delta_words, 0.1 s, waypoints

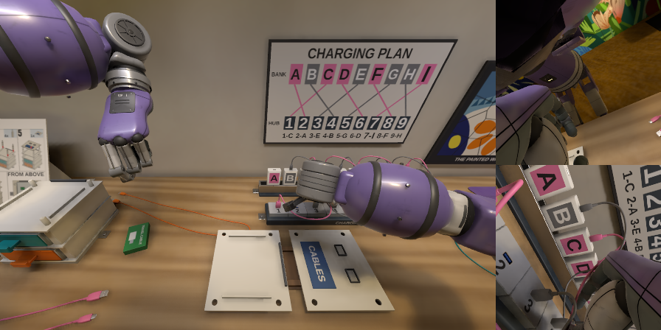R 241 356 382, 62 78 7, 2 -10 99, 11, tips 15 28 124, 16 65 125, 6 44 72, -10 41 64. L -202 187 265, 0 100 0, -23 0 97, 15, tips 17 -25 107, 17 -68 108, 7 -43 74, -10 -40 66. Base. Head 0 33. Camera 440, 0 54 84, 100 0 0

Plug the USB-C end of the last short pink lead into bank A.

R up 1 near 1 tipaway 0 close 1t500500500i500500500m500500500r500500499 L right 1 down 1 near 1 tipaway 0 close 2t500498500i500501500m500500500r500500500 B500500500 E499500
